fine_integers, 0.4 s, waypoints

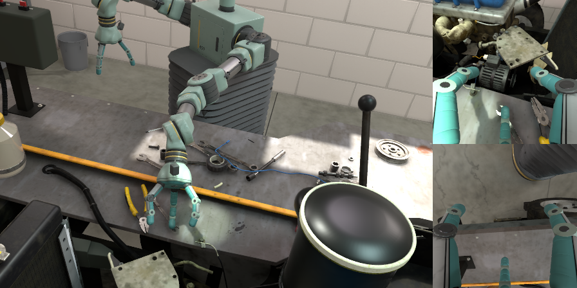R 507 -107 120, 0 0 -100, 0 100 0, 142, tips 0 -82 147, 71 41 147, -71 41 147. L 745 626 43, 52 62 -58, 85 -32 41, 100, tips 0 58 147, 50 -29 147, -51 -29 146. Camera 1146 1161 796, -56 -57 -60, -75 65 9
50655,-10706,12011,-37,-31396,23,14210,0,-8184,14667,7070,4081,14674,-7070,4080,14674,74481,62571,4267,-20300,-17286,-13448,10046,0,5846,14716,5006,-2881,14678,-5105,-2854,14640

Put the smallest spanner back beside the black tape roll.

50681,-10697,11992,-51,-31393,38,14210,0,-8180,14669,7068,4079,14675,-7068,4079,14675,74718,62486,4084,-20857,-16964,-13457,10392,0,5839,14718,5049,-2887,14675,-5505,-3154,14640
